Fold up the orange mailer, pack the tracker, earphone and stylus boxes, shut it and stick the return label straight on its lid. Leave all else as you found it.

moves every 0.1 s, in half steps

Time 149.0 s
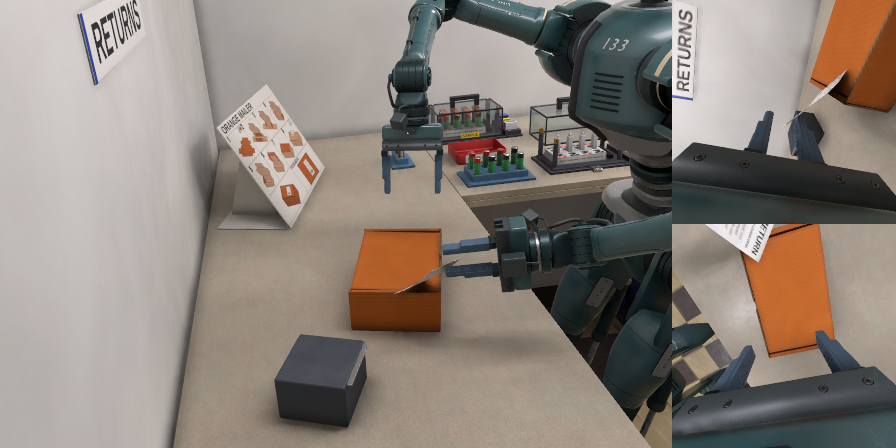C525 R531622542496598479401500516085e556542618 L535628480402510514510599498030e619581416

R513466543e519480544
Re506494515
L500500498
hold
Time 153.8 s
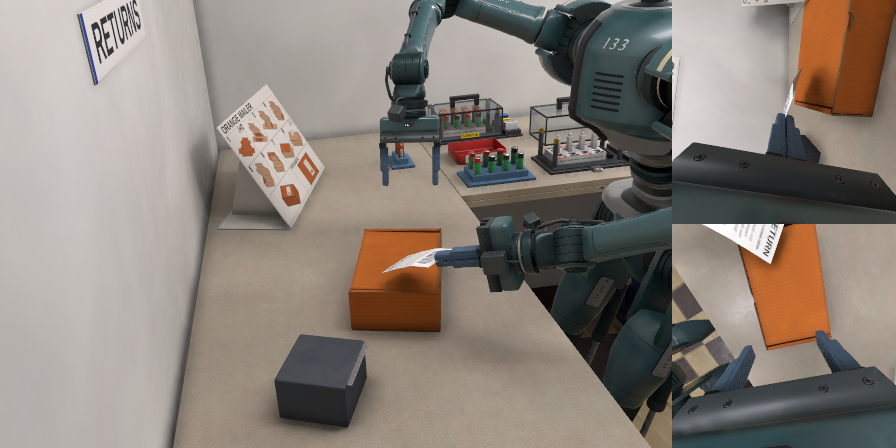C525 R529621544497598479401500516085e557542621 L533630488411522539517597485000e621578415

R485510492 L489500553501470506500
R485510492 L490502555501470506500
R485510490 L492502557503470506500
R487510489 L494504557503470508500
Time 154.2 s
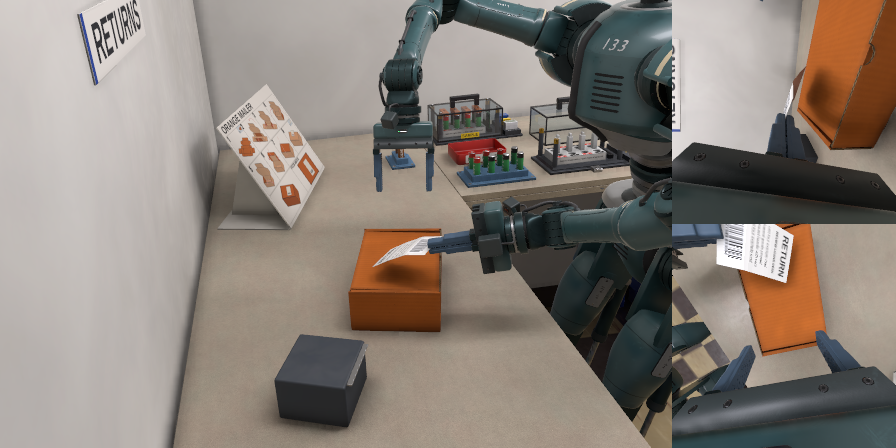C525 R526624542497598479401500516085e555544619 L531630500403518519516598490000e601587424

R487510491 L494508557503470508500
R485510492 L494510557503470506500e427564590
R485510490 L494512557503470506500e436562597
R485510490 L496514559501470508500
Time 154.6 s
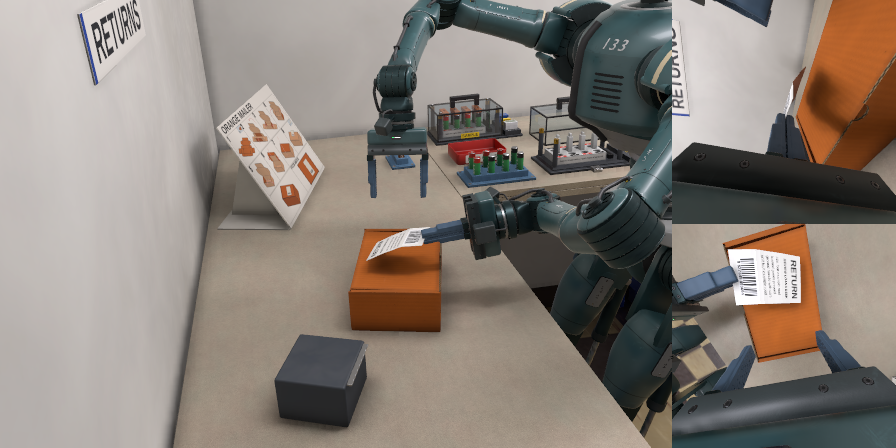C525 R523626540497598479401500516085e554547616 L530632513401513497513599496000e586601443

R487510491 L498514557503470508500
R491504495e497502488 L498510538502480504500
Re499496494 L500504516
R500500498 L500500500500498500500
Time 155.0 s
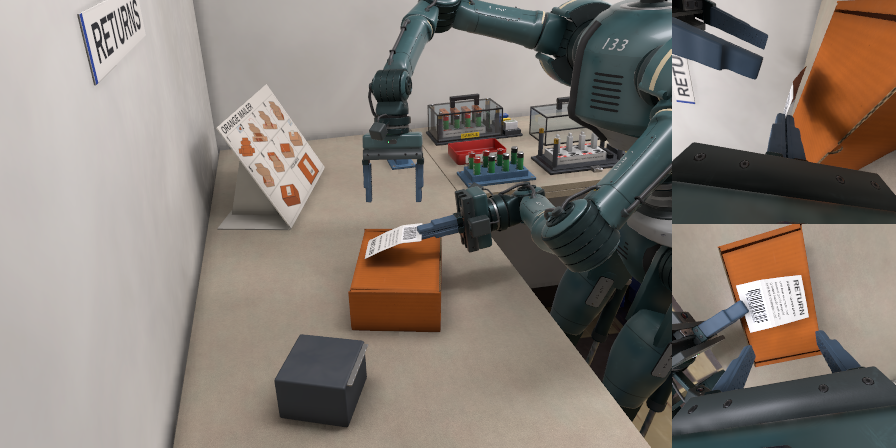C525 R521627539497598479401500516085e553547614 L530635521402510483511599499000e581610457

hold
hold
hold
hold
R491508489500500500460 L500500502
